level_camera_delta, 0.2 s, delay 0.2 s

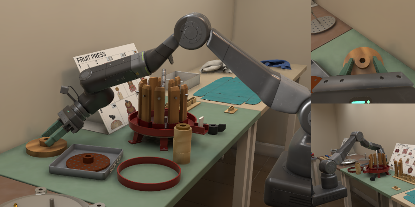R -336 506 1295, -73 61 -31, -40 0 92, 58. Base. Camera 542, 1 28 96, 100 -2 0

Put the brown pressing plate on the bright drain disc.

R500501500500500500463 B500500500
